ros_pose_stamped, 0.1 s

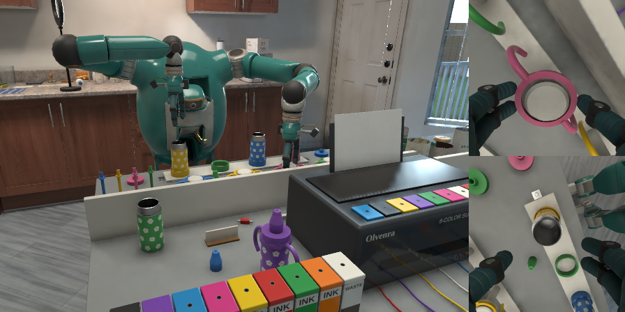R 305 -82 221, 0 1 -100, -94 33 1, 73, tips 0 -46 146, 12 45 147, -12 45 146. L 550 230 98, 0 0 -100, 77 -64 0, 63, tips 0 40 145, 12 -40 146, -12 -40 147. Base. Camera 1417 -265 491, -88 31 -35, 33 94 0
right_pose: {position: {x: 0.3046, y: -0.0824, z: 0.2212}, orientation: {x: -0.579, y: 0.815, z: 0.004, w: 0.000}}
right_gripper: {position: 0.0734}
right_thumb: {thumb_x: 0.0000, thumb_y: -0.0459, thumb_z: 0.1457}
right_index: {index_x: 0.0115, index_y: 0.0445, index_z: 0.1465}
right_middle: {middle_x: -0.0115, middle_y: 0.0447, middle_z: 0.1462}
left_pose: {position: {x: 0.5504, y: 0.2295, z: 0.0984}, orientation: {x: 0.906, y: 0.422, z: 0.000, w: 0.001}}
left_gripper: {position: 0.0631}
left_thumb: {thumb_x: 0.0000, thumb_y: 0.0404, thumb_z: 0.1453}
left_index: {index_x: 0.0115, index_y: -0.0396, index_z: 0.1465}
left_middle: {middle_x: -0.0115, middle_y: -0.0400, middle_z: 0.1468}
base: {forward: 0.0000, left: 0.0000, turn_left: 0.000}

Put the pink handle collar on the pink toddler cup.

right_gripper: {position: 0.0737}
right_thumb: {thumb_x: 0.0000, thumb_y: -0.0458, thumb_z: 0.1458}
right_index: {index_x: 0.0115, index_y: 0.0454, index_z: 0.1465}
right_middle: {middle_x: -0.0115, middle_y: 0.0450, middle_z: 0.1462}
left_pose: {position: {x: 0.5505, y: 0.2295, z: 0.0985}, orientation: {x: 0.906, y: 0.422, z: 0.001, w: 0.001}}
left_gripper: {position: 0.0590}
left_thumb: {thumb_x: 0.0000, thumb_y: 0.0373, thumb_z: 0.1448}
left_index: {index_x: 0.0115, index_y: -0.0353, index_z: 0.1465}
left_middle: {middle_x: -0.0115, middle_y: -0.0380, middle_z: 0.1463}
